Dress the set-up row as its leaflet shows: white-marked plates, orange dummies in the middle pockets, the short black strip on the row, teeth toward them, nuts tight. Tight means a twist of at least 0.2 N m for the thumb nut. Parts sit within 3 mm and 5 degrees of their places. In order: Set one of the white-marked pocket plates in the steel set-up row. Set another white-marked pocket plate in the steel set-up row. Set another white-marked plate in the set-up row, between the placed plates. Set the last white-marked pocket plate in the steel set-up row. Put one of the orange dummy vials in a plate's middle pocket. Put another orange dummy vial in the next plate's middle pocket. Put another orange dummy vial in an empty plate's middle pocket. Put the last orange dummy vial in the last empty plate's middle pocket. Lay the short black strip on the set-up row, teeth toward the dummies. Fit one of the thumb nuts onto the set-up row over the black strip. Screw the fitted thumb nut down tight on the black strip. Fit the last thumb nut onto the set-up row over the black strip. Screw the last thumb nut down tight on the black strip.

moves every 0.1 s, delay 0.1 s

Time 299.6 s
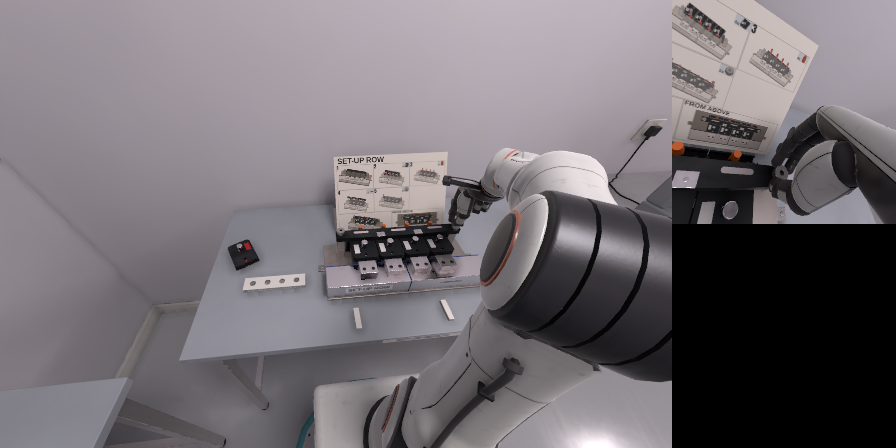C542 R599628392499600500538500592014t522548676i534583677m508585678r486560580l469559573e542535273 E494542

R500497500500522499500
R500498499500523500500
R500498499499525500500
R500498499499526499500
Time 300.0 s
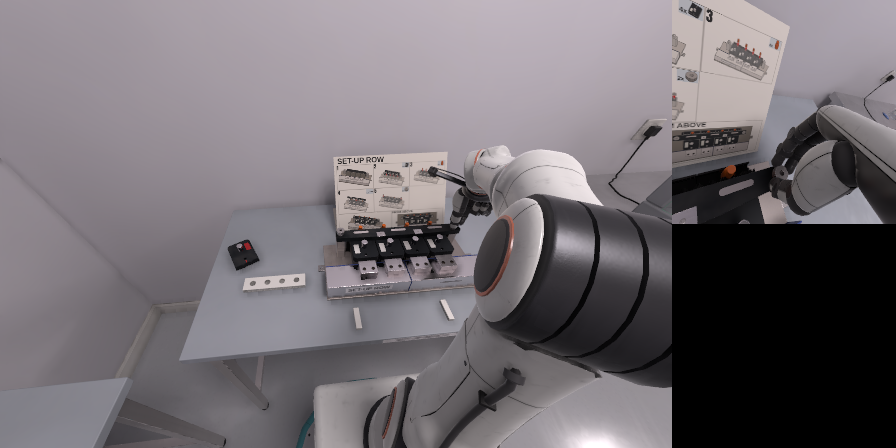C542 R599628392499600501567500575014t522548676i534583677m508585678r486561579l469559572e540535273 E494542

R500498499499527499500
R501498499499534500500
R501498499499543500500
R501498500499547499500
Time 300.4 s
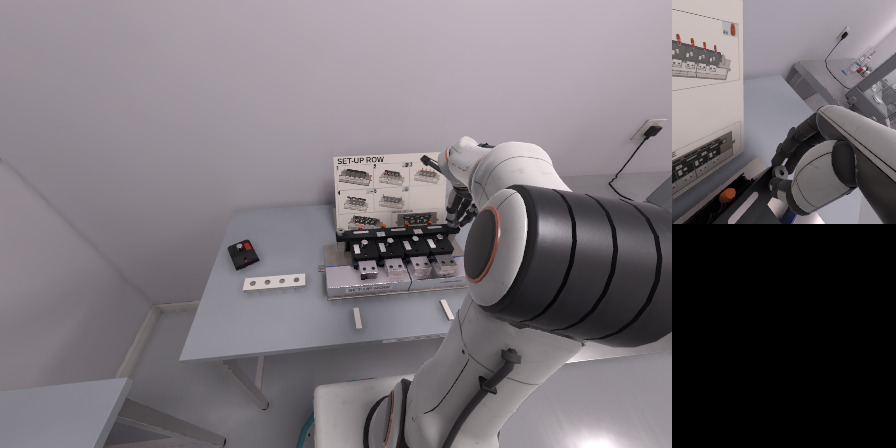C542 R599628393499600501592501538015t522548676i534583677m508584678r486561579l469559572e541536279 E494542

R501498499499546500500
R501498499499546500500
R501498499498546501500
R501498499498544501500
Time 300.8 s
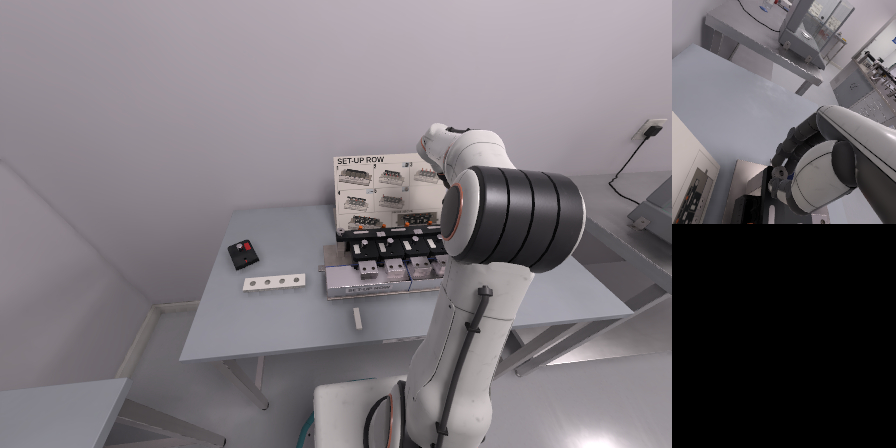C542 R599628393501600502594500467015t522547676i534583677m508584677r486561579l469559572e544542298 E494542

R500498499499542501500
R500498499499539501500t501527490
R500498498499532502500
R500498498500526502500
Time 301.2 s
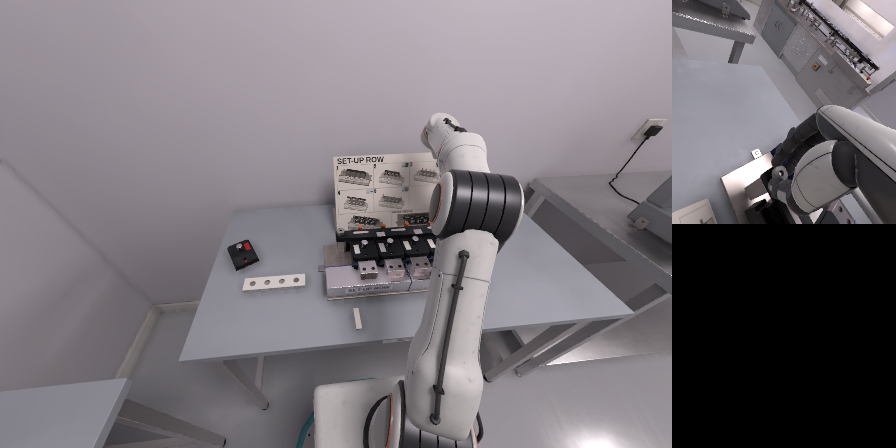C542 R599628393502600501555500417015t522548676i534583677m508584678r486561579l469559572e549555317 E494542

R500498498500524501500
R499498498500521501500
R499498498500512501500
hold
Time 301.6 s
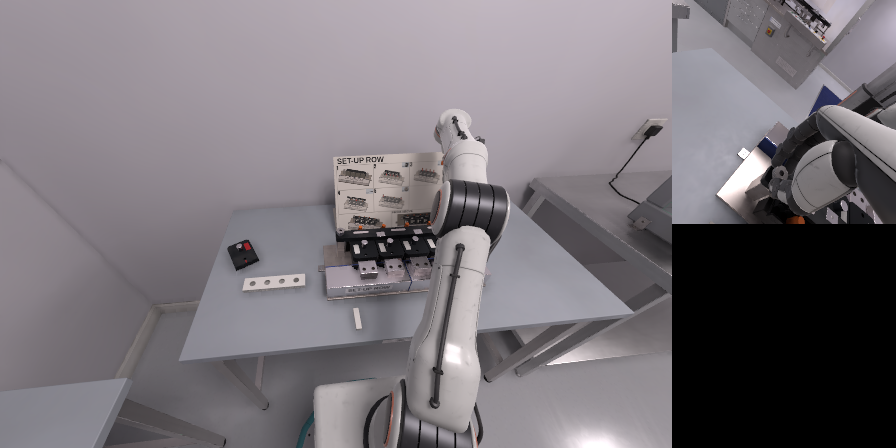C542 R600628393501600500521500402014t521548676i534583677m508584678r486561579l469559572e555564325 E494542

hold
Rt501526491i498488495
Rt500513496i499494498m500493497
R498497498t500499500i500501500m500500501
R498497498500498500500m500501500
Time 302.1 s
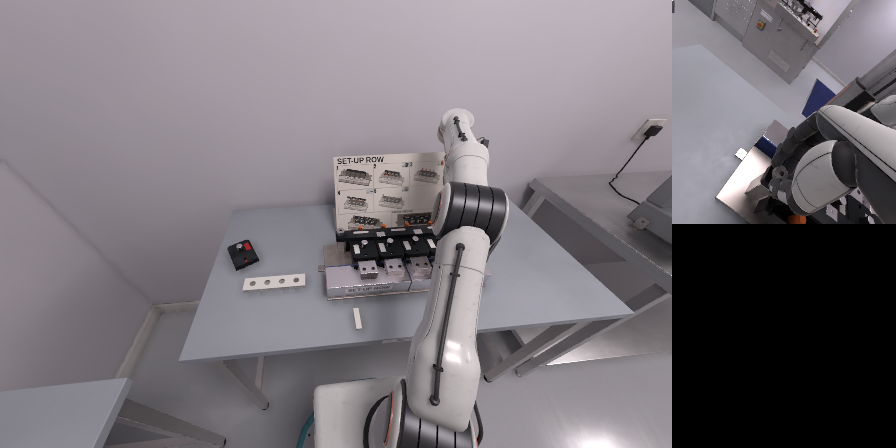C542 R600628393501600500517500402015t521547676i534582677m508584678r486561579l469559572e556565326 E494542

R498497499500495500500t500499500i499502500m500502500
R499498499500486501500t500499500i500502500m500502499
R500499498500477500500t500497500i500502500m500503500
R499499498500470500500t500495500i500505500m500506500r500500504l500499502
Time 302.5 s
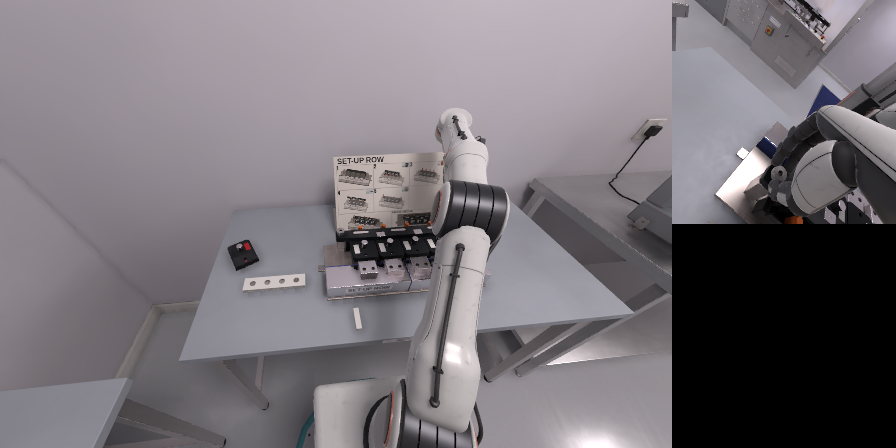C542 R599627393500600500528500404020t521545676i534586678m508587678r486561579l469559572e554563325 E494542

R499499499500464500500t500495500i500505500m501504500r500499506l501497507
R499498500501462499500t500499500r500495507l501498505
R499498499501459499500r500497508l501498508
R499498499501456499500r499500505l501499506
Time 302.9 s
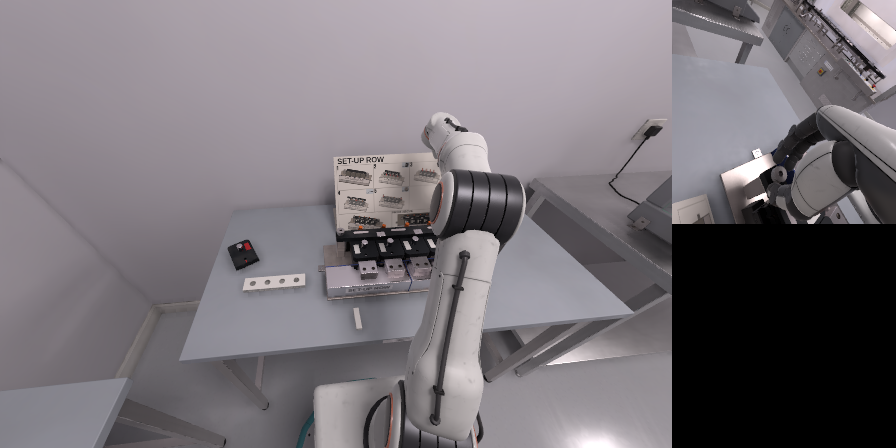C542 R600627393499600499571500430030t521540676i534591678m509592678r486559585l469557578e548551313 E494542

R499498498501455500500r500501505l501499505
R499498498501454500500r500500503
R499499498501453499500l500500501
R499499498502454499500r500499502l500500501
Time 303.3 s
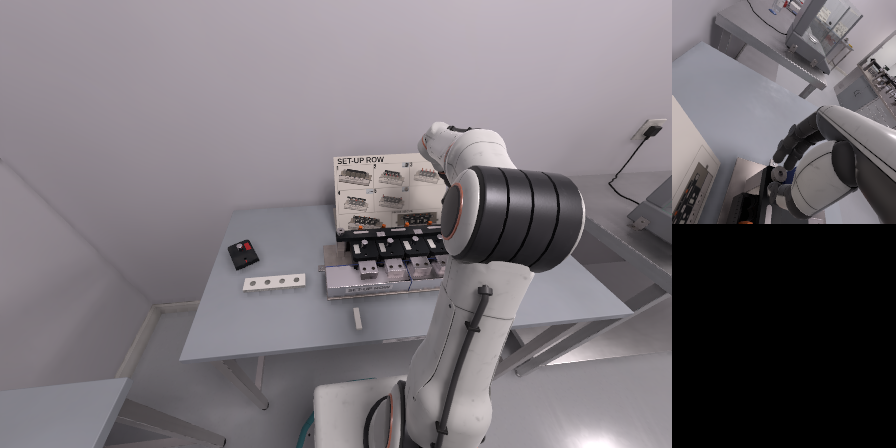C542 R599627393499600499600501490029t521541676i534591678m509592678r486558592l470556584e543540293 E494542

R499499498502455500500
R500498497502461500500
R500498498502470500500
R500499498502476500500
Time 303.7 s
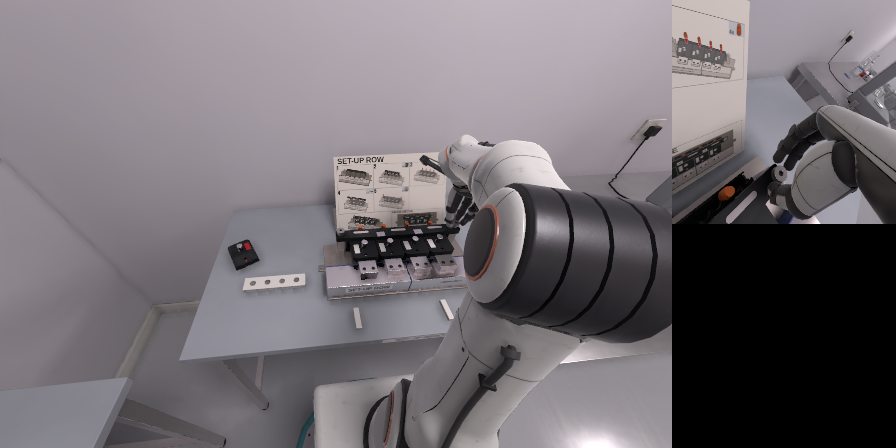C542 R599627393500600498584501554029t521541676i534591678m509592678r486557594l470556585e541536277 E494542

R501499498501477501500
R501500498501477501500
R501499499502478500500
R501499499501478500500
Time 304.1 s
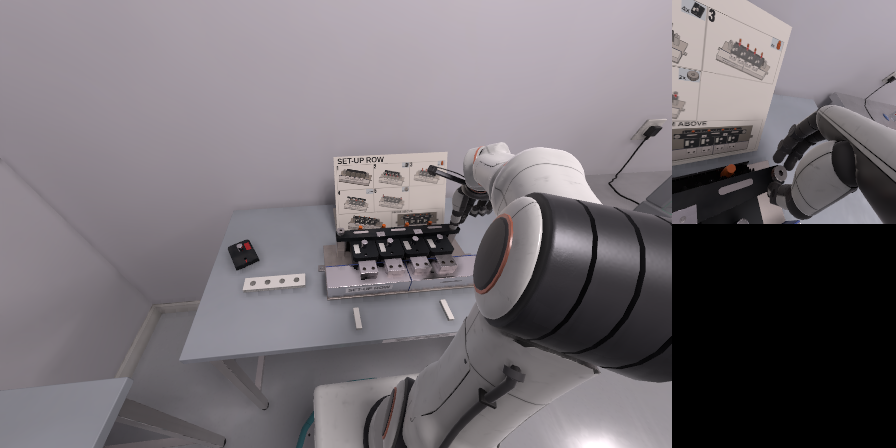C542 R599627392500600499559501581029t521541676i534591678m509592678r486557594l470556585e541535273 E494542

R501499499501478501500
R501500499501479501500
R501500499501479501500
R500500499500477501500
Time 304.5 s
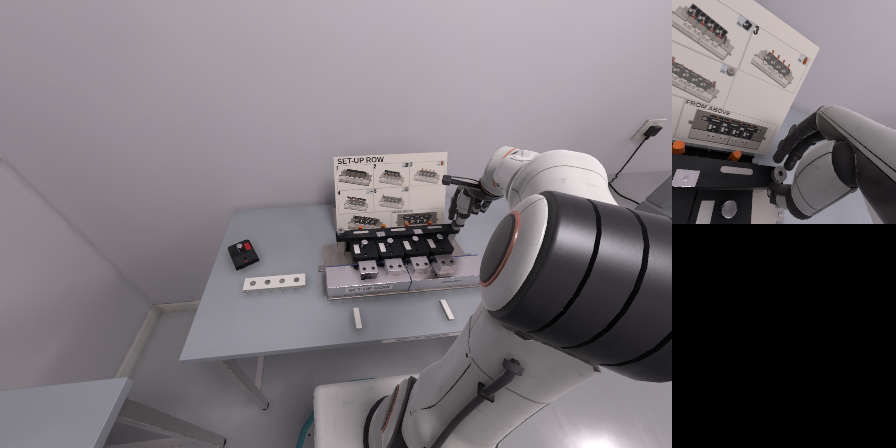C542 R599627392501600499529500596029t521541676i534591678m509592678r486557594l470556585e542535274 E494542

R501500499500475501500
R501500499501474501500
R501500499501473501500
R500500500500470501500
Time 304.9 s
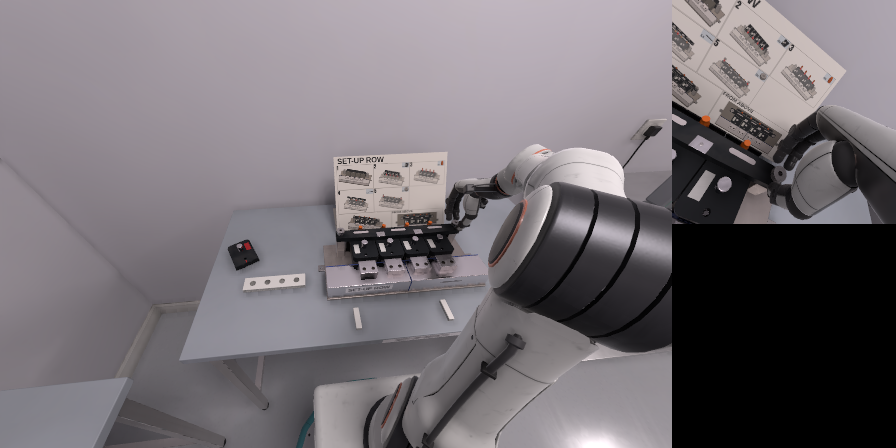C542 R599627392501600500492500600029t521541676i534591678m509592678r486557594l470556585e547537279 E494542

R501500500499465501500
R501501499499461501500
R501501499499458502500
R501501499499456502500
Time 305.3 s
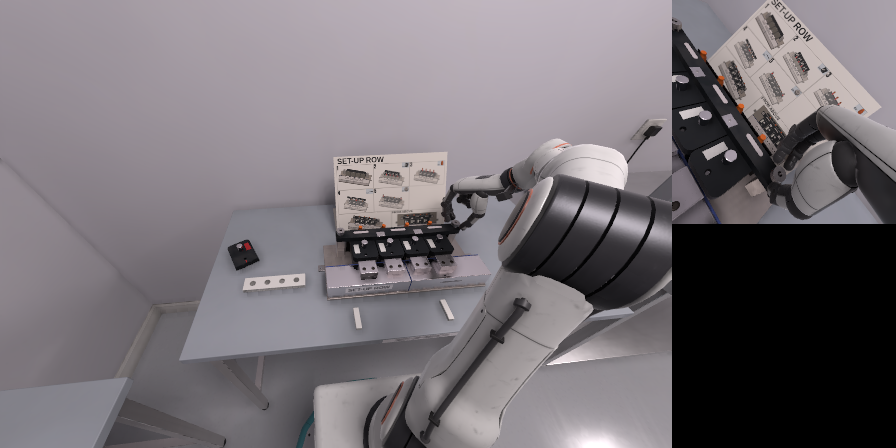C542 R599626392502600501444500583029t521541676i534591678m509592678r486557594l470556585e557541289 E494542

R501501500498457501500
R500501500498458501500
R499501500498463501500
R500501500498477501500
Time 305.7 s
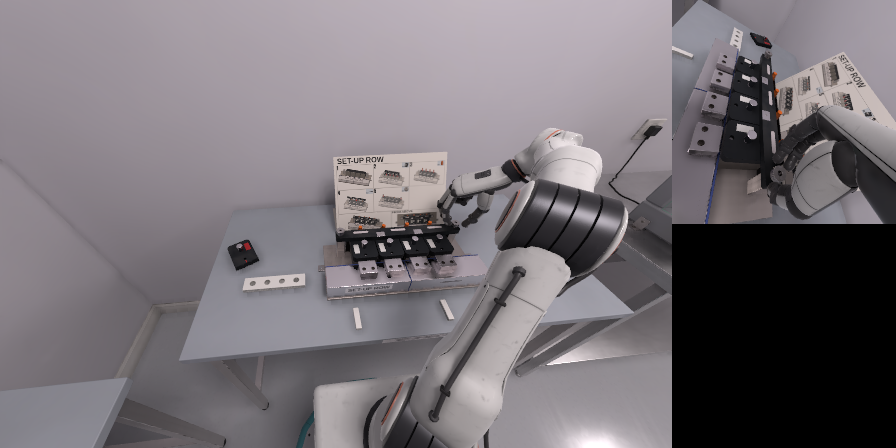C542 R600626392501600502405501531029t521541676i534591678m509592678r486557594l470556585e568552305 E494542

hold
hold
hold
R499499498
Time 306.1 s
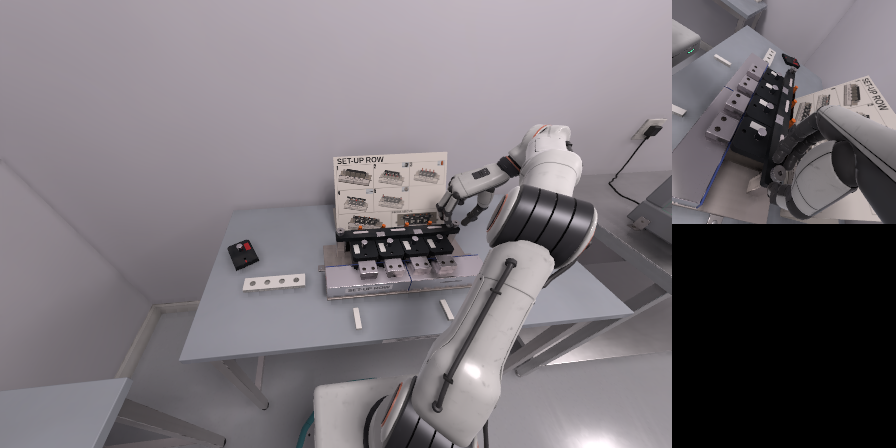C542 R600627393500600501401500511029t521541676i534591678m509592678r486557594l470556585e571558311 E494542

hold
Rt500504500i500496500m500495500
R499500499
R499501498i500496500m500495500
Rt500503500i500496500m500495500
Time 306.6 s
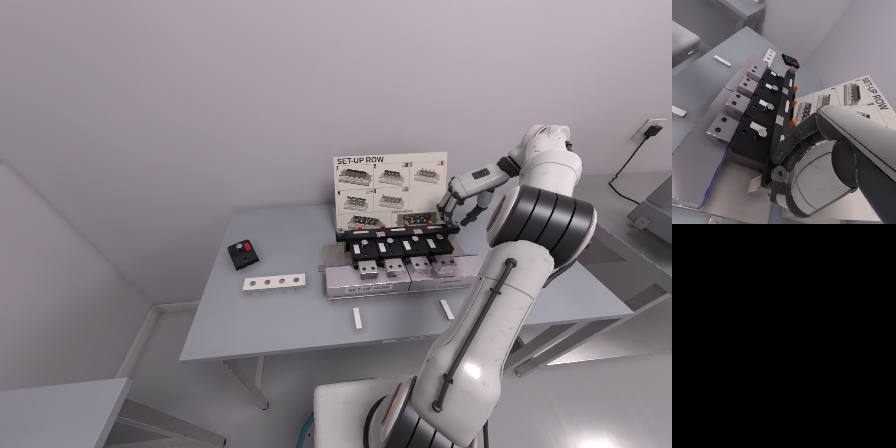C542 R600627392500600500401500511023t521544676i534588678m509588678r486557594l470556585e571558311 E494542

R500499499t500498500i500496500m500499500
Ri500496500
Ri500495500
Rt501506499i499498499m500495498r500500499
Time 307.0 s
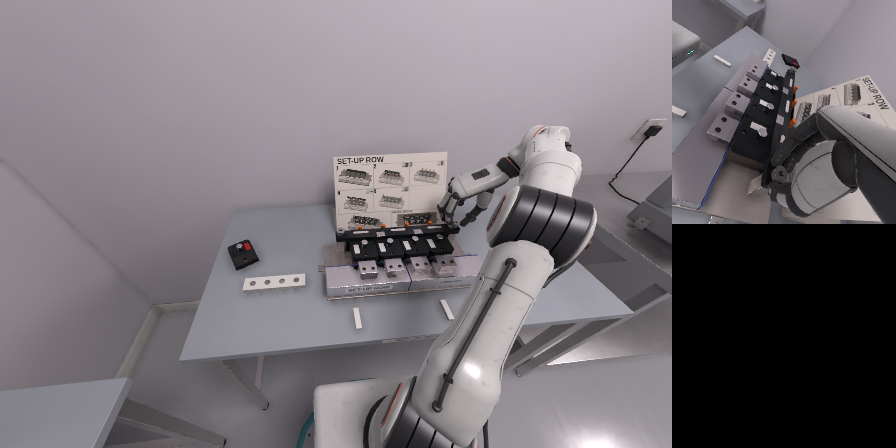C542 R599627392500600500401500511021t521543676i534584678m509587678r486557594l470556585e571558311 E494542

R500499499500506500500t502518495i498493497m499490496r500500496l501500497
R500499499500517500500t503528491i497488495m499485494l501501496
R500498499500528500500t503529490i497486495m499485493r500500496
R499498498501537500500r500500496l501501496
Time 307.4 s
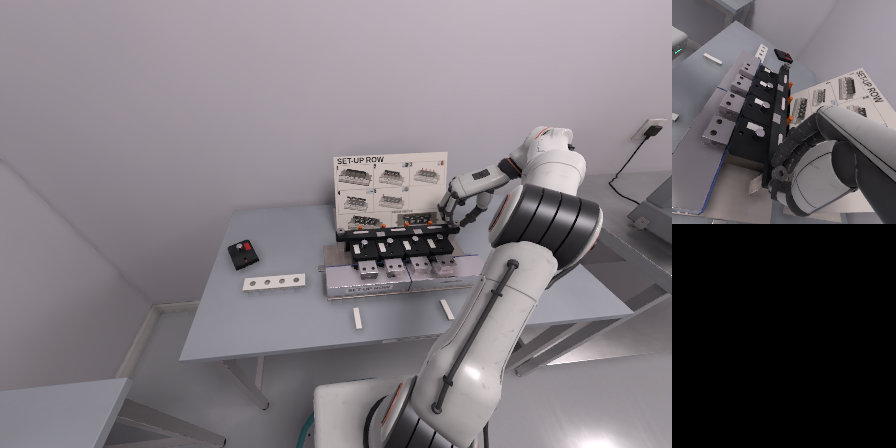C542 R599627392500600499403500523016t522547676i533583678m509585678r486557591l470556582e570556308 E494542

R499498498502542499500t502527491r500500496
R499498498502546499500r500501496l501501497
R499498498502545499500t502527490r500501496l500501497
R499498499502541499500
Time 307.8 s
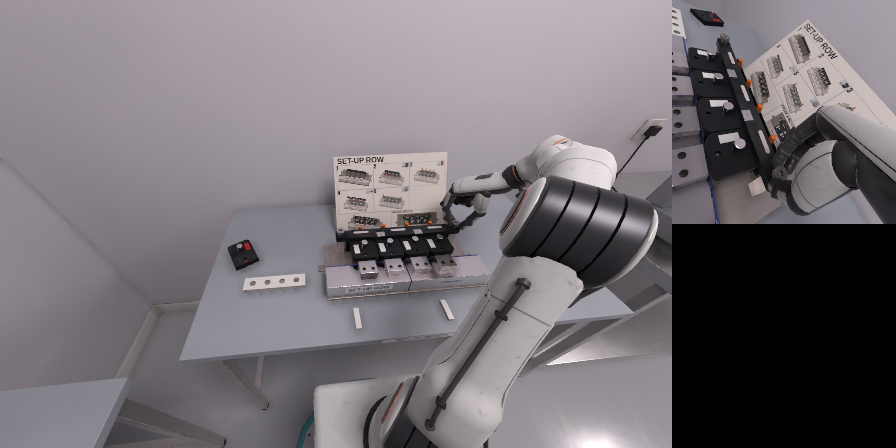C542 R599628392499600498434501575015t522547676i533583678m509584677r486557586l470557578e561544294 E494542

R499498499502538499500r499501496l500501497
R499498499502534498500
R499498499501530498500t501527490r499501497l500501497
R499498499501528498500
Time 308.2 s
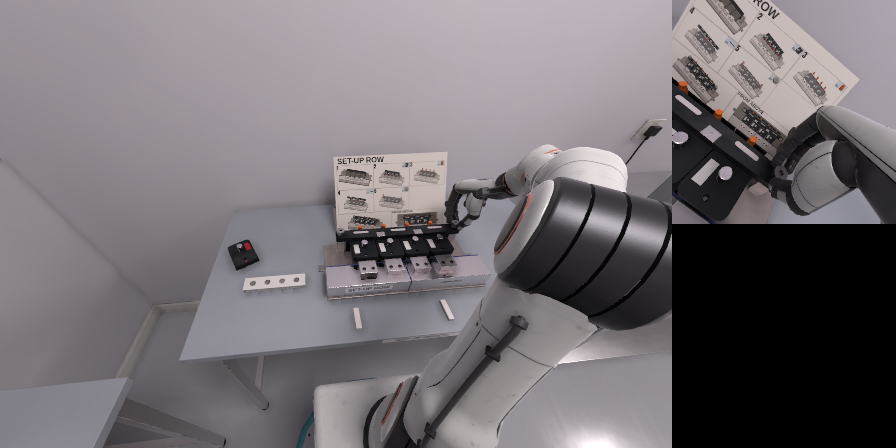C542 R599628392499600499486501599015t522548676i533584678m509584677r486558582l469559574e550537281 E494542

R499498499501526499500r500502498l500501498
R499498499501524499500
R500498499500522499500
R499498499500521498500
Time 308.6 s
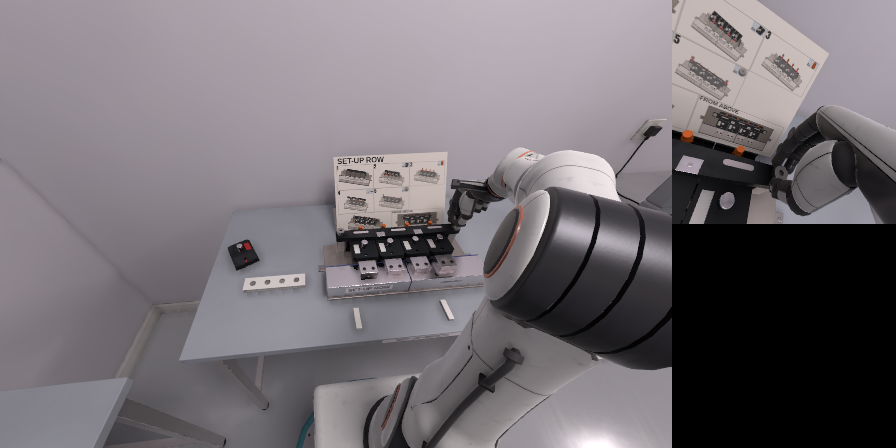C542 R599628392498600500525500597015t521548676i533584678m509585678r486560580l469560572e543536275 E494542

R499498499500521499500
R500498499500522499500
R500498500499522499500
R500498500499522499500
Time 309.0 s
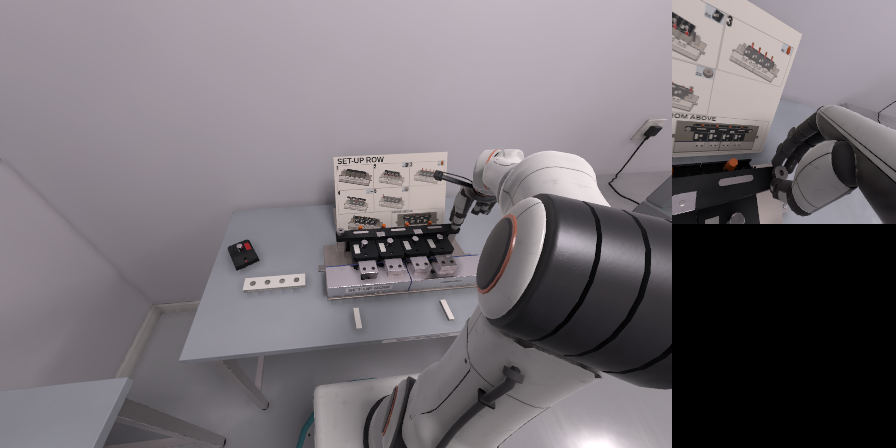C542 R599628392499600500556500583015t520548675i533583678m509585678r486560580l469560572e541535273 E494542

R500498499500522499500
R501498499500519499500
R501498499499516500500t507526491m499483493r499501499
R501498499499513500500
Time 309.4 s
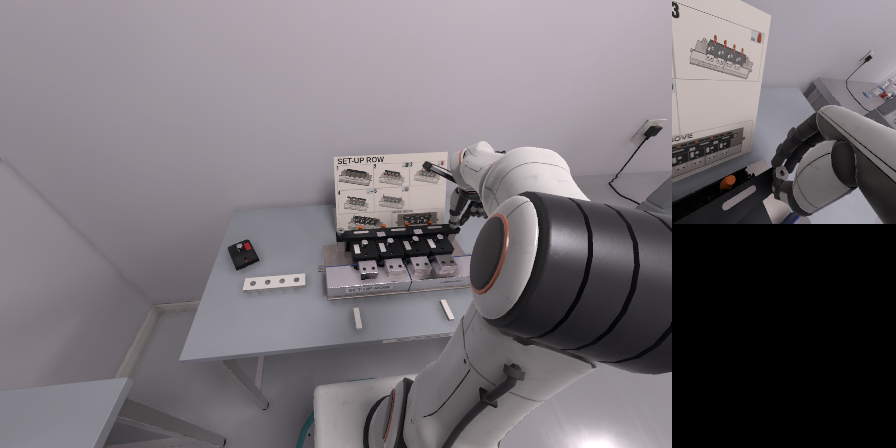C542 R599628393500600501579500562015t517548675i533582677m509586678r486560580l469560572e540535275 E494542

R501498498500511500500
R501498498500510500500t509526491i498489496r500501500
R502498498499509500500
R502498498499508500500
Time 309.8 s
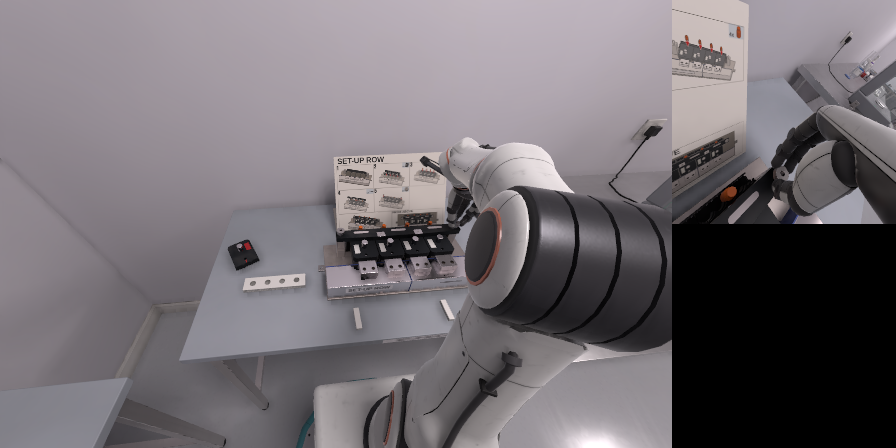C542 R599628393500600501588500547014t517548675i533581677m508586678r485561579l469560572e541536277 E494542

R501498498499507500500
R501498498500506500500t509527490
R501498497500505500500
R501498497499504500500
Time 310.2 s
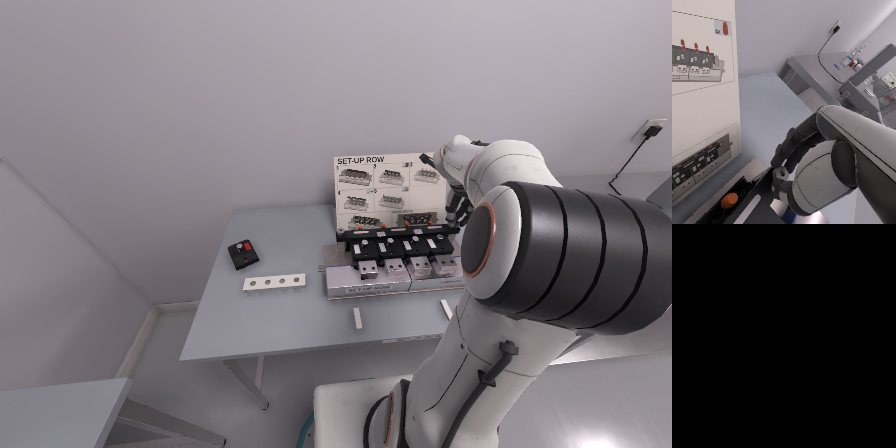C542 R599628393500600501592500538014t517548675i534580677m508586678r486561579l469560572e541536279 E494542

R501498498499503500500
Rt510526491m499482492
hold
hold
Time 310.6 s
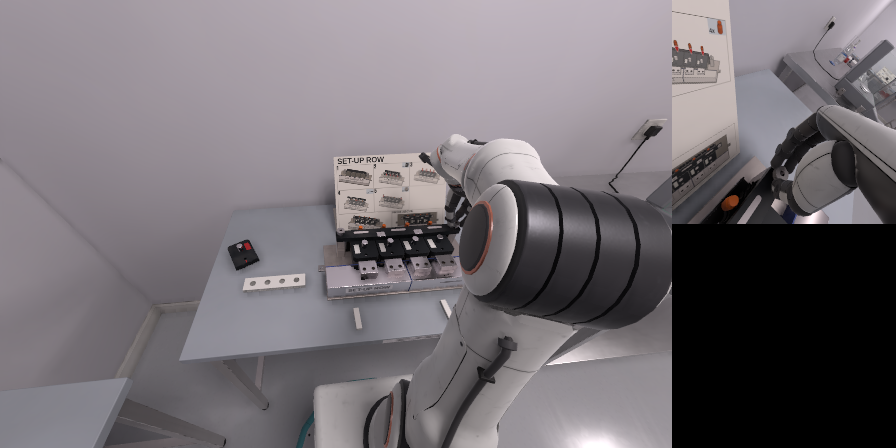C542 R599628393500600500594500535014t518548675i534581677m508586678r486561579l469560572e541536280 E494542

R501498497t505515496i498494498m500490496
R500498497t499502500i500499500m501499500
Rt499499500i500501500m500501500
R500499497500499501500t499499500i500501500m500501500
R500499497500490501500t500498499i499502499m500501499
